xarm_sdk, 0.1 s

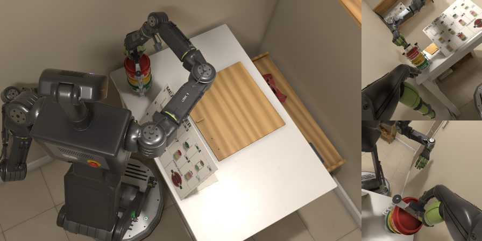R 474 -17 258, 0 0 -100, -44 90 0, 12, tips 17 32 124, 23 59 125, 10 58 126, -10 43 56, -22 42 51. L 234 252 143, 21 -31 -93, -55 75 -37, 96, tips 15 12 123, 21 -106 124, 4 -106 125, -13 -107 122, -28 -104 102. Base. Camera -356 -372 1650, 39 6 -92, 24 -97 4
right.set_servo_cartesian([474.0, -16.6, 257.9, 179.9, -0.2, -153.9])
right.set_gripper_position(106)
right.move_thumb(17.1, 31.8, 124.2)
right.move_index(23.2, 59.0, 124.9)
right.move_middle(9.9, 58.4, 125.7)
right.move_ring(-10.3, 42.9, 55.5)
right.move_little(-22.1, 42.1, 50.8)
left.set_servo_cartesian([234.2, 252.1, 143.4, -158.0, -0.5, -144.1])
left.set_gripper_position(850)
left.move_thumb(15.1, 12.0, 123.1)
left.move_index(21.1, -105.7, 124.2)
left.move_middle(4.0, -106.2, 125.3)
left.move_ring(-12.5, -106.9, 121.5)
left.move_little(-28.1, -104.4, 102.2)
base.move(0.0, 0.0, 0.0)

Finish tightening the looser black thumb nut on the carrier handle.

right.set_servo_cartesian([464.9, -25.8, 269.6, 180.0, -0.2, -148.8])
right.set_gripper_position(0)
right.move_thumb(19.2, 67.1, 107.1)
right.move_index(20.5, 42.6, 118.0)
right.move_middle(5.3, 41.0, 116.3)
right.move_ring(-10.7, 42.4, 56.0)
right.move_little(-21.7, 42.1, 50.8)
left.set_servo_cartesian([233.7, 252.2, 143.5, -158.1, -0.5, -144.1])
base.move(-0.1, 0.0, 0.0)
